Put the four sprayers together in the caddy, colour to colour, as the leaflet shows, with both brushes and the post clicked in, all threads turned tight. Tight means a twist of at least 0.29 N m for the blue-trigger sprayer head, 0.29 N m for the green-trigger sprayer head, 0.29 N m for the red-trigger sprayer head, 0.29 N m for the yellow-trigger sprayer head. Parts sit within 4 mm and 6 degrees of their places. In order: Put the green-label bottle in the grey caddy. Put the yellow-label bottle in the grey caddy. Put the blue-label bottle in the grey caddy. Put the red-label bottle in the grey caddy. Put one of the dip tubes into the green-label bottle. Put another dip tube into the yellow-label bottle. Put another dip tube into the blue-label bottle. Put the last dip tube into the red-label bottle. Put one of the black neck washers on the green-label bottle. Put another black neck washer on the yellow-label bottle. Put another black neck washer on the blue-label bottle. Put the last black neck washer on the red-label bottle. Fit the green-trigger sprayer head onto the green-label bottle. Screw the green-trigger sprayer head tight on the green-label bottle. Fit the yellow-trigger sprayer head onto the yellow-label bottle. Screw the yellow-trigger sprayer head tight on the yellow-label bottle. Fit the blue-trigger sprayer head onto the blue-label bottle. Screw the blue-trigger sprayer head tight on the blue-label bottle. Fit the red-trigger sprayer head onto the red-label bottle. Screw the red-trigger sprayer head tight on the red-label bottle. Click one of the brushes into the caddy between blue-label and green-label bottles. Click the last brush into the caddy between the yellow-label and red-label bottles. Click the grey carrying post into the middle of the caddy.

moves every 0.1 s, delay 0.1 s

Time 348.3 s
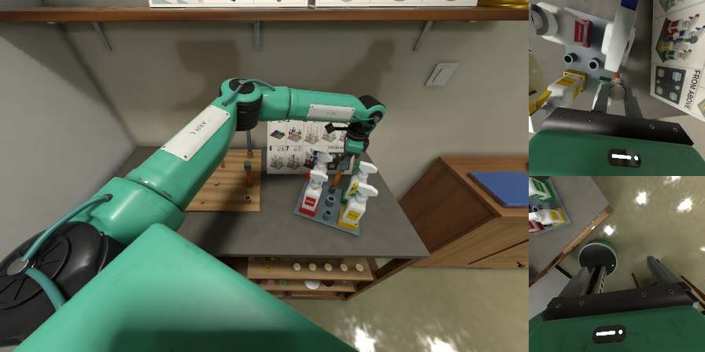C546 R627552271500600500587500451110e628494178 L575616375500600500534500594027e485547356 E529546

L499500500
L498508499
L498516499e504507499
L499518499
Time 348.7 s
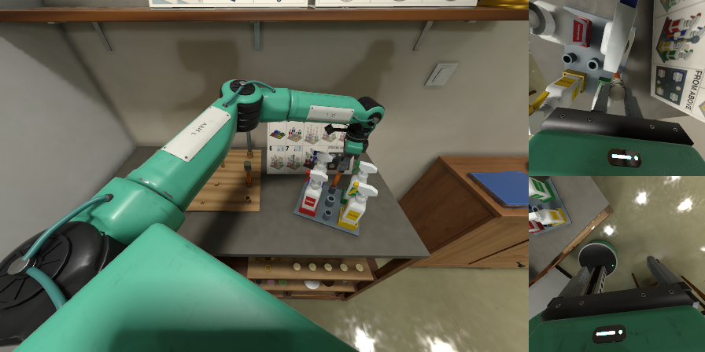C546 R627553271500600500587500451110e628494178 L575618375500600500534500594027e485548356 E529546

L499515500
L499508500
hold
hold
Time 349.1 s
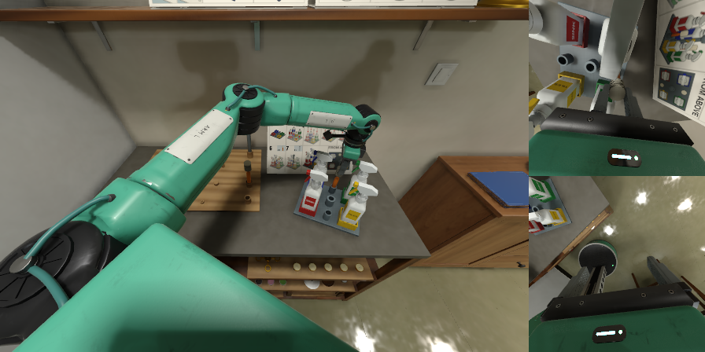C546 R627552271500600500587500451110e628494178 L575623375500600500534500594027e486550356 E529546

hold
L498502499500500500513
hold
hold
hold
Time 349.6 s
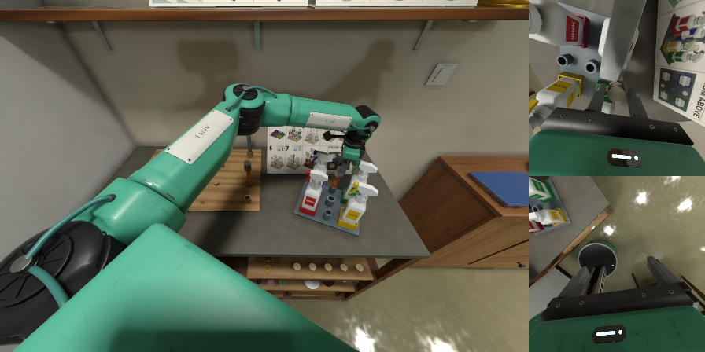C546 R627552271500600500587500451110e628494178 L575624375499600500534500594040e486550356 E529546

hold
hold
L499498500
hold
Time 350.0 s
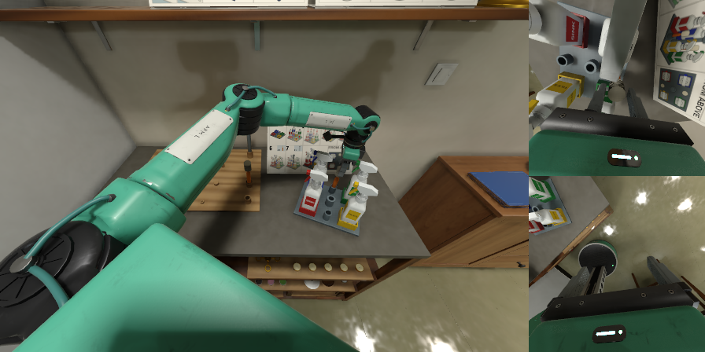C546 R627552271500600500587500451110e628494178 L575623375500600500534500594040e486550356 E529546

hold
L498490499
L498480499
L498470499
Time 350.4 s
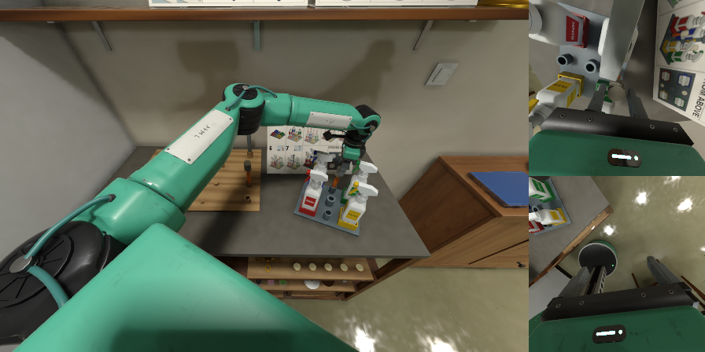C546 R627552271500600500587500451110e628494177 L575622375499600500534500594040e486549356 E529546

L497464499
L491454500500502500500
L481451501500503500504
L464462503500505500500
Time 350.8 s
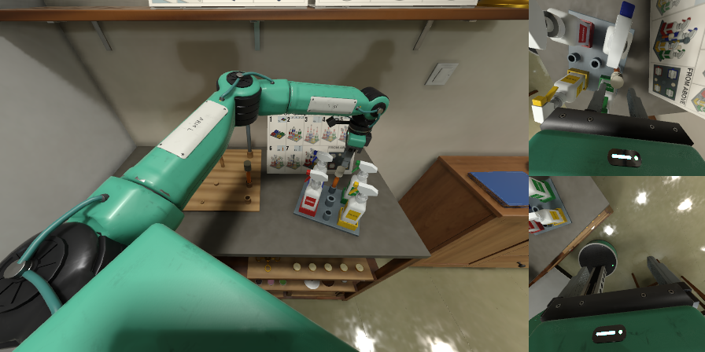C546 R627552271500600500587500451110e628494177 L574608375500600500535500594040e483542356 E529546

L450479505500507500504
L442491506499509500500
L440497506499509500503e446497509
L439500505500509500500e445498506
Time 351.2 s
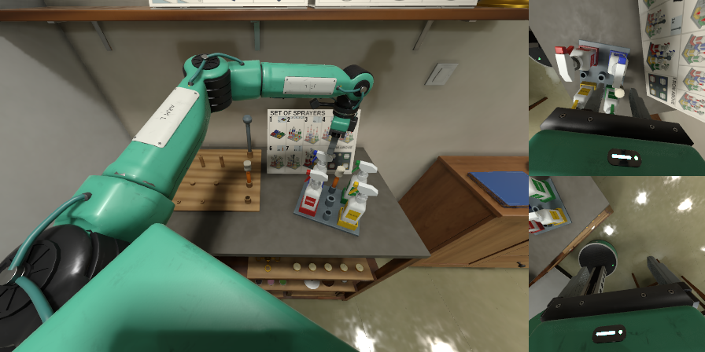C546 R627552271500600500587500451110e628494178 L557597377500600500543500590047e465536360 E529546

L440502504500509500503e445501503
L440506504499509501500e446505500
L440510505499509501500e447509498
L440514506500509500500e447511495
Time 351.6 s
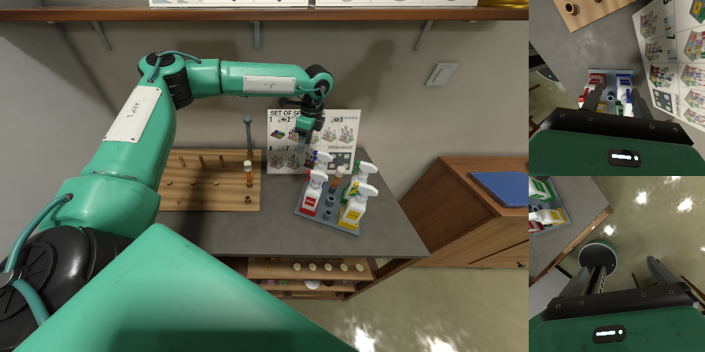C546 R627552271500600500587500451110e629494178 L532598379500600500555499584053e441535361 E529546

L441515505500509500500e448510492
L441515505500509500500
L443514504499509501503
L447514504499508501500
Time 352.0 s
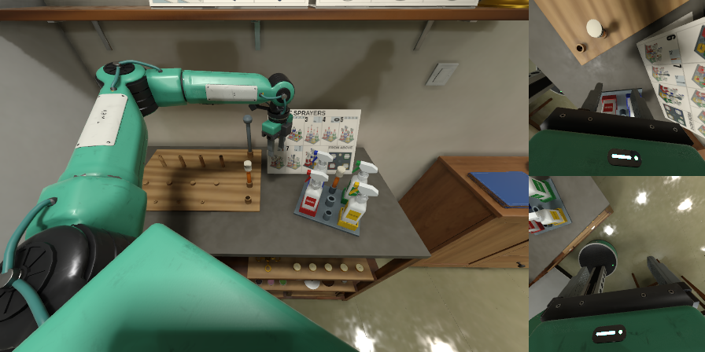C546 R627552271500600500587500451110e629494177 L508604381501600501565499576053e418540358 E529546

L452513504500508501500
L459516503500507500500
L468518502500505500500
L481516501
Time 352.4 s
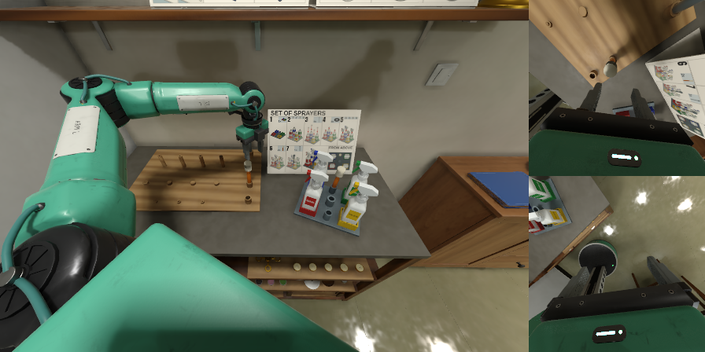C546 R628552271500600500587500451110e629494178 L488610383500600500574500568056e401545352 E529546

L493510500
L500505499
hold
hold
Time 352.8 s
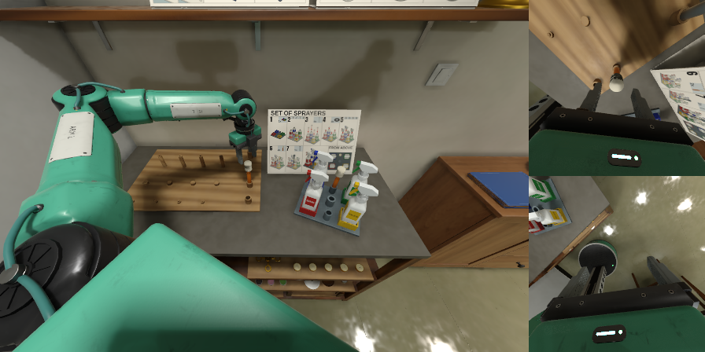C546 R628552271500600500587500451110e629494178 L484615384500600500575500566056e398548350 E529546

hold
hold
hold
L501499499
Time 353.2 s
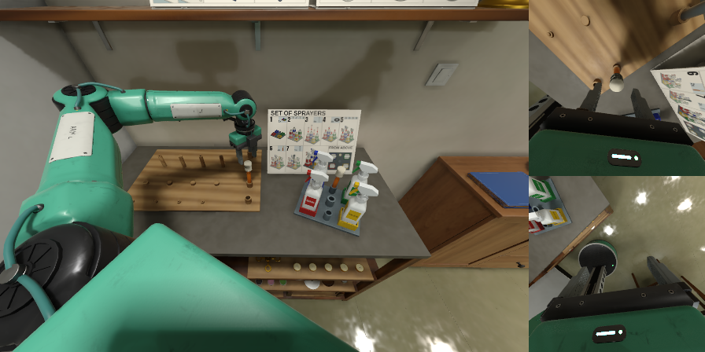C546 R628552271500600500587500451110e629494178 L484615384500600500575500566056e398548351 E529546

hold
hold
L500499499
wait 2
L498509499e502500501
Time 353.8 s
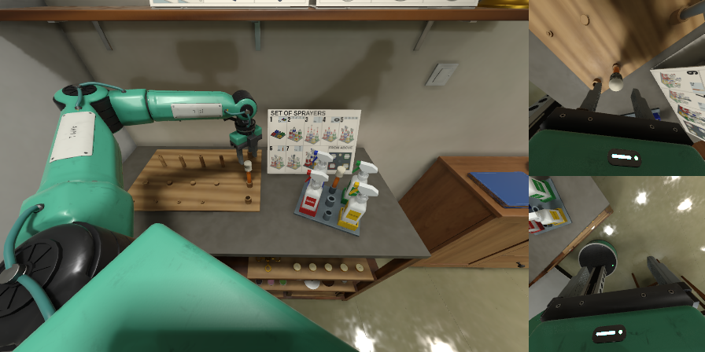C546 R628552271500600500587500451110e629494178 L484615384500600500575500566056e398548351 E529546

L497517499
L497519500
L499515500
L500508499
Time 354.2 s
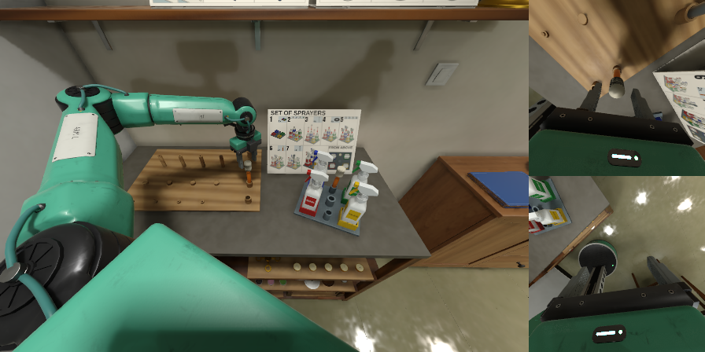C546 R628552271500600500587500451110e629494178 L483621384500600500575500566056e398549351 E529546

hold
hold
L499499499500500500460
L499499499500500500460
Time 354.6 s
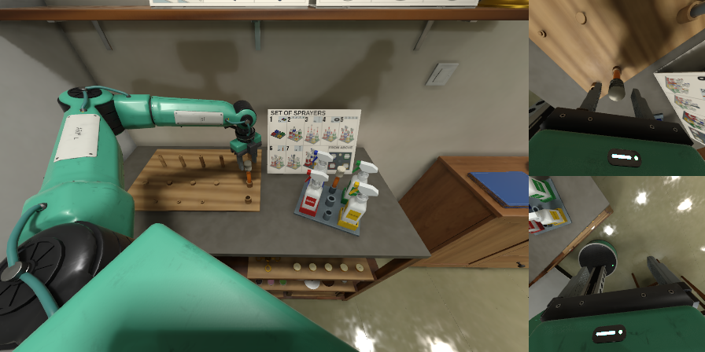C546 R628552271500600500587500451110e629494178 L483623384500600500575500566056e398550351 E529546

L499500499500500500460
L500499499500500500472
hold
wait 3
L499480499
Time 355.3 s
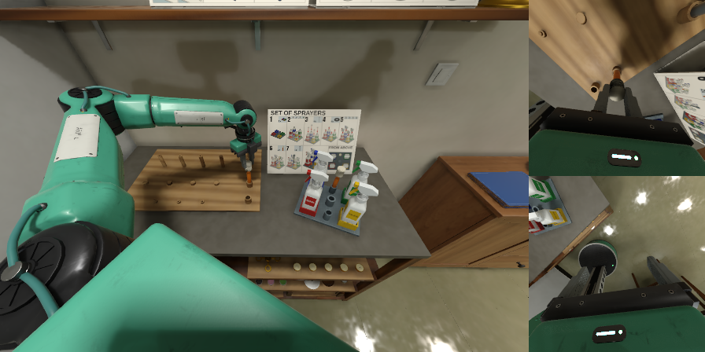C546 R628552271500600500587500451110e629494178 L483623384500600500575500566027e398550351 E529546

L502461499
L515455496
L530462492e526480511
L544472490
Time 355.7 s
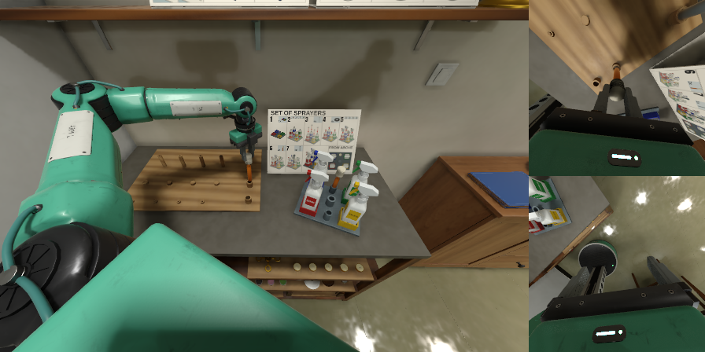C546 R628552271500600500587500451110e629494178 L486611383500600500575500566027e399546351 E529546

L552481489
L554486488
L554486488
L552486488
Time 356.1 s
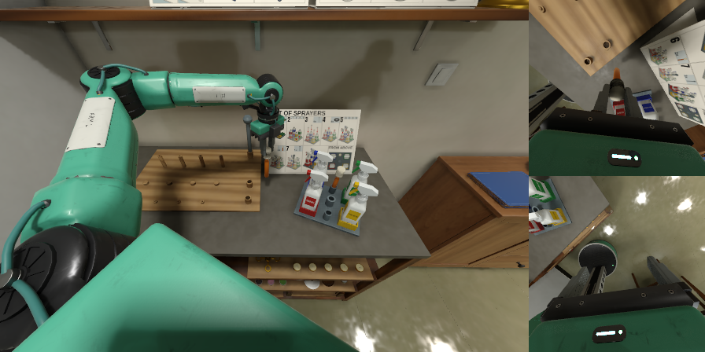C546 R628552271500600500587500451110e629494178 L505602379500600500575500566027e416540357 E529546

L551487487e549488508
L550488488
L548489488
L544493485
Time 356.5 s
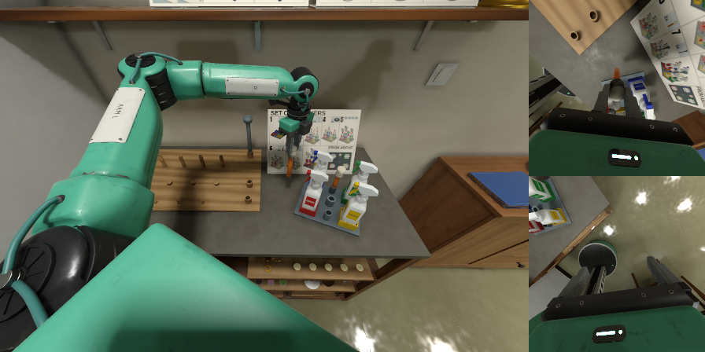C546 R627552271500600500587500451110e629494178 L528597375500600500575500566027e436535361 E529546

L542497482
L540499481
L540499481
L541498481
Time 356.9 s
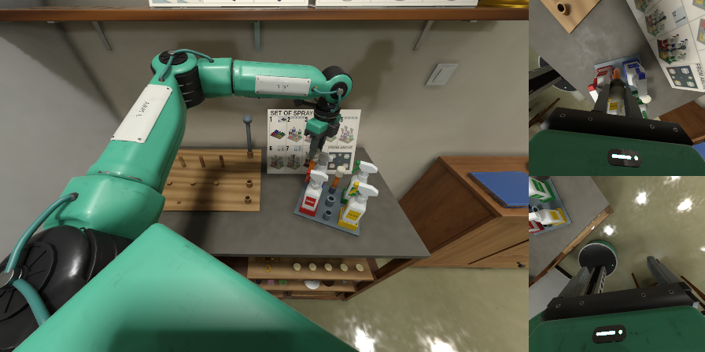C546 R627552271500600500587500451110e629494178 L546596368500600500575500566027e453534361 E529546

L539499480e542498493
L533501476
L524503472
L509506469
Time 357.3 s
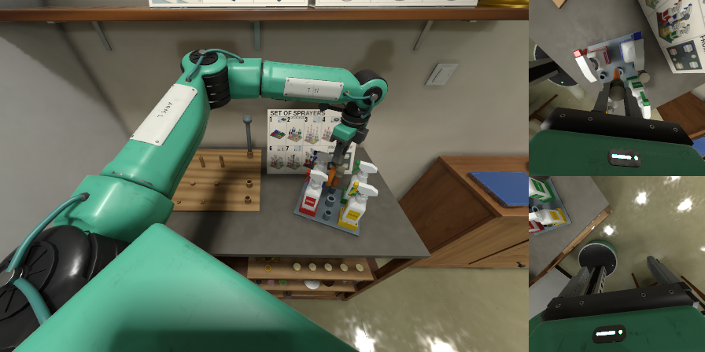C546 R627552271500600500587500451110e628494178 L562596360500600500575500566027e469534358 E529546

L495508469
L487510470
L487512474500500500500
L490517482
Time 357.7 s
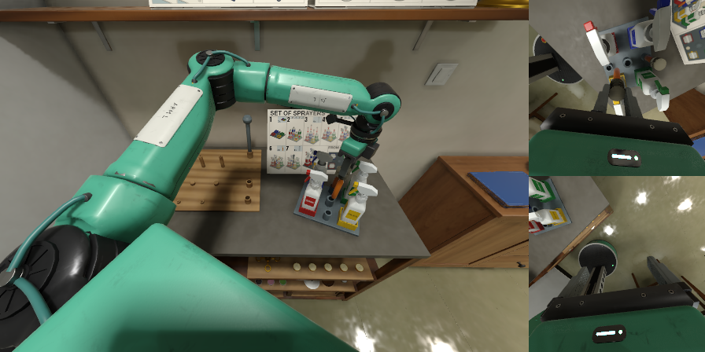C546 R627552271500600500587500451110e628494178 L563599347500600500575500566027e471534358 E529546

L495521490
L497521496
L499517498
L498510499
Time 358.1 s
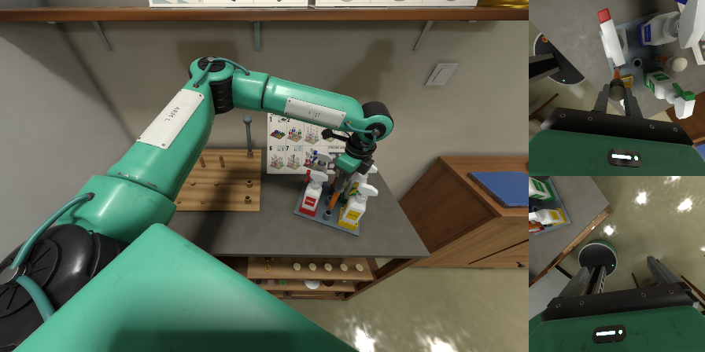C546 R627552271500600500587500451110e628494178 L561607342500600500575500566027e471537359 E529546

L498504499e503499499
Le502498499
hold
hold
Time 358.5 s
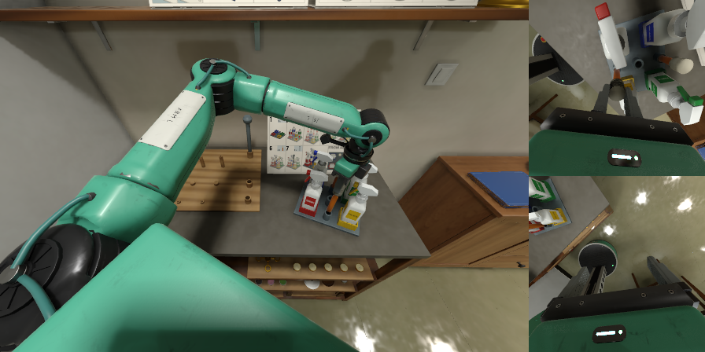C546 R627552271500600500587500451110e628494178 L561610342500600500575500566027e471538359 E529546

hold
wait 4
L498499500
L497499500
hold
